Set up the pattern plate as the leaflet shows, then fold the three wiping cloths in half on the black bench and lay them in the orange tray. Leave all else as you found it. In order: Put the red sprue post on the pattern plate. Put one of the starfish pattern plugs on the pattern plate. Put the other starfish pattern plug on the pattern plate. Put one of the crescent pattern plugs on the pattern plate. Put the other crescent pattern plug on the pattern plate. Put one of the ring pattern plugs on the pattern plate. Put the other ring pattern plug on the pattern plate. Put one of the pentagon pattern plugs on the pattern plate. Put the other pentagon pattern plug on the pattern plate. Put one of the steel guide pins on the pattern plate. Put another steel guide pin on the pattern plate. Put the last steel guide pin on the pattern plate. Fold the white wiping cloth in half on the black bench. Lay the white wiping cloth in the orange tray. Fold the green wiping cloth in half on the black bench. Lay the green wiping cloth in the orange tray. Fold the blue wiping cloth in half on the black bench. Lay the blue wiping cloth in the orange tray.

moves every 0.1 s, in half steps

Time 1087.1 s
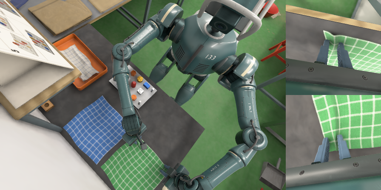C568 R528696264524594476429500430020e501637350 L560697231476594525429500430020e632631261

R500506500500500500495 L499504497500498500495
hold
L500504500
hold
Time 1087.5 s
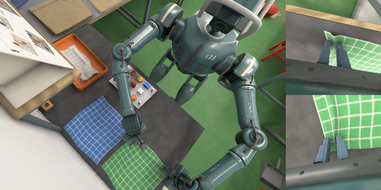C568 R529696264524594475429500430016e501637351 L560697231476594525429500429015e633631261

hold
R498506499502500501496 L500504500500502500496
hold
hold
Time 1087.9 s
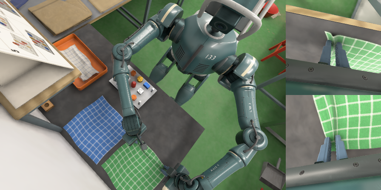C568 R528696264524594476429500430012e501637350 L560697231476594525429500430011e633631261

R498506499500500500497 L499504497500500500497
R498506499500500500497
hold
R499506502500500500497 L500504500500498500497
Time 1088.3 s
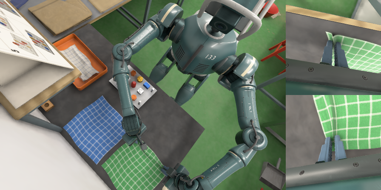C568 R528696264524594476429500430009e501637350 L560697231476594525428500430007e633631261

hold
R502506501502500501504 L501504498500500500505
hold
hold
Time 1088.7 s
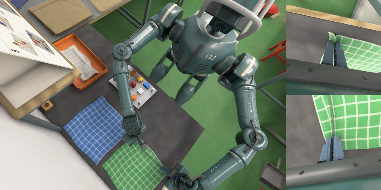C568 R528696263523594476429499430005e501637350 L559697231476594525429500430004e633631261

L500504500
R500500500500500500500 L500500500
hold
R500502500500500500497 L500502500500500500497
hold
R500502500500500500505 L501500498500500500505
hold
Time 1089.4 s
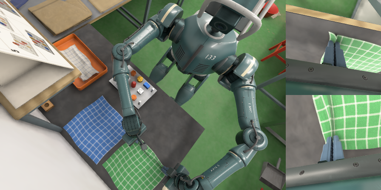C568 R528696263523594475429499430004e501637350 L560697231476594525429500430003e633631261

R500498500500500500497 L500500500500500500497
R502494501 L499494502500500500497
R502484501 L501484503
R503470504 L504470505
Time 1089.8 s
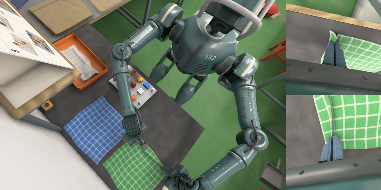C568 R528694264523594475429499430002e501636351 L560696231476594525429500430002e633631261

R504460505 L506460505
R508454506501500498505 L509454509
R509450509 L510452512500500500505
R511446513 L513446514
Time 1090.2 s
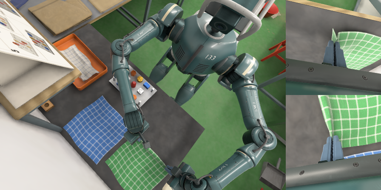C568 R530685265524594476429500430002e500631352 L561686233476594525429500430002e637626261

R517442515 L516442517
R519438519 L520438522
R520436522 L521436524
R519436523500498500500 L522434523
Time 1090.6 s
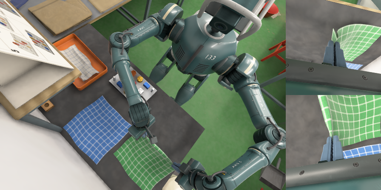C568 R534671269524594476429500430002e498624354 L566672237476594524429500430002e645619262

R520434522 L522436523502498501500e529466508
R522434523 L521436524
R524438524 L525438526
R525442526501498498500 L526440529
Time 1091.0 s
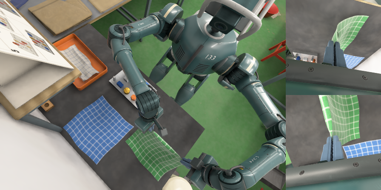C568 R539657274524594475429499429002e498616357 L571658243475594524430500429002e652613264

R529448531 L531448532
R534454534 L533456537
R537462537 L536462539500498500500
R538472540500498500500 L540472541
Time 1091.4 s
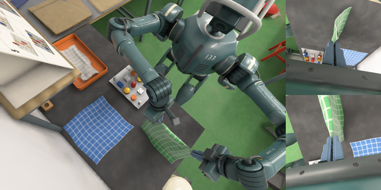C568 R546646282524594476430500429002e497611360 L578647250475594524430500428002e660610266

R542480542 L541480543
R543486543e500478513 L542486544e548498516
R543490543 L542490544
R542492542502498501500 L542492544
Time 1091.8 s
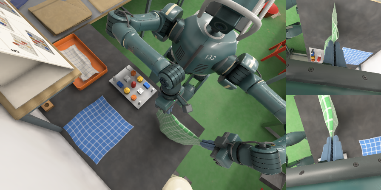C568 R555643292524594476430500428002e497606363 L588644260475594524431499428002e672610269

R540492541 L543492543501498498500
R541492539501498498500 L540492541
R534492534 L534494535
R524496524 L524496524
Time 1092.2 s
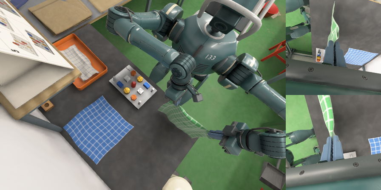C568 R564641300525594477431500427002e497604364 L596642269475594524431500427002e680613273

R515498514 L513498514
L505500507
hold
hold
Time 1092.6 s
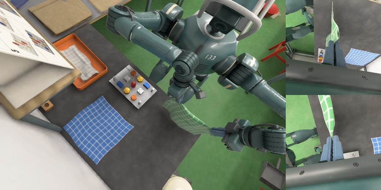C568 R565641302525594477431501427002e497603365 L598642271475594524431500427002e682614273

hold
hold
hold
hold
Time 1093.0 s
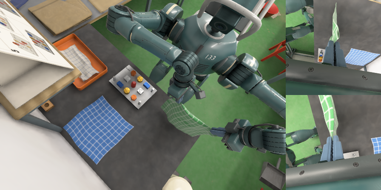C568 R565641302525594477431501427002e497603365 L598642271475594524431500428002e682614273

hold
hold
hold
hold
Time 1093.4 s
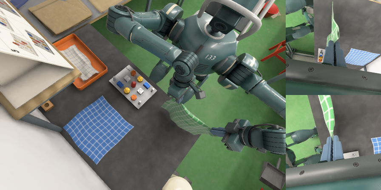C568 R565641302525594477431501427002e497603365 L598642271475594524431500428002e682614273

hold
hold
hold
hold
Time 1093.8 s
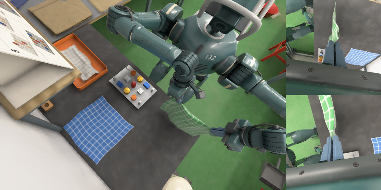C568 R565641302525594477431501427002e497603365 L598642271475594524431500428002e682614273

hold
R496504495 L496504495
R489510490 L490508488
R481518481 L481516479
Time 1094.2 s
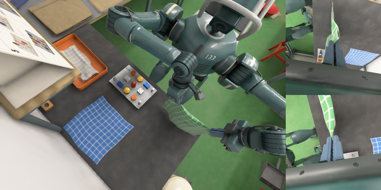C568 R564642301525594477431501427002e497604364 L597643270475594524431500428002e681614273

R474524473 L476524472
R469528468 L472528467e478492491
R470530467 L470530467
R470532467 L470530467
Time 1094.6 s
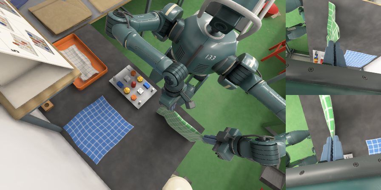C568 R558648294525594477431501427002e496609363 L591648263475594524431501428002e676613270

R469534468 L470534467
R469538468 L469536468
R469540468 L469540468
R471542469499500502500 L472542467
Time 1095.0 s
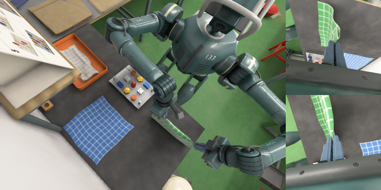C568 R551656287525594477431501427002e495614361 L584657256475594524431501428002e669614267

R471542469 L472542467
R473542470 L471540469
R471544469 L471542469
R471544469 L472542467
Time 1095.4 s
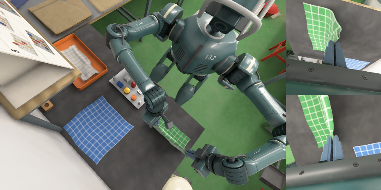C568 R545666280525594477431500427002e495620358 L578666249475594524431501428002e662617264

R471542469 L472542467
R473540470 L473540470
R474538473 L475538474e465506493
R481528481 L481528479
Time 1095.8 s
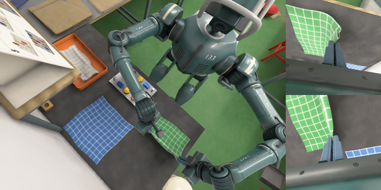C568 R539675273525594477431500427002e497626356 L572675243475594525431501428002e653619262

R489516487 L489516487
R497506494 L494506495
R498502499
hold
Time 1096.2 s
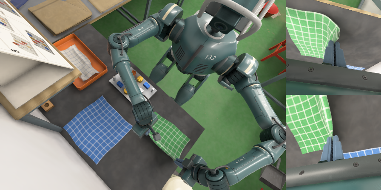C568 R537677272525594477431500427002e497627355 L570677241475594524431500428002e651620262

hold
hold
R503500504 L504502505
R507502508e497490505 L510504512500498500500
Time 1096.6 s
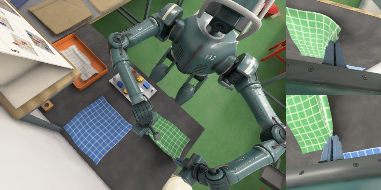C568 R538677272525594477431500427002e497627355 L571678242475594524431500427002e652620262

R511504517500498500500e494490508 L517504520500496500500
R517506524500496500500e489498512 L522506527500496500500
R519508528500496500500 L524508532500496500500
R520510531501494498500 L525510535500496500500
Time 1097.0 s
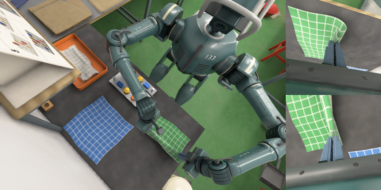C568 R542679278525594477433500425002e495626358 L576679248474594523434500425002e659620263

R520510531 L526512533500496500500
R521512529502496501500 L526512533
R520514526 L525514531500498500500
R520514526500498500500 L522516527
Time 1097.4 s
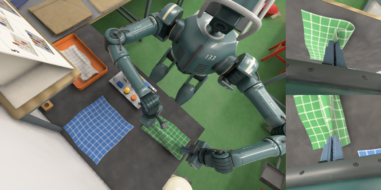C568 R546681284526594479435500424002e493626360 L581682255473594522435500424002e667622265

R520518526 L521520524500498500500
R519520523 L521522524
R517522520 L519522521
R514522516 L514522516
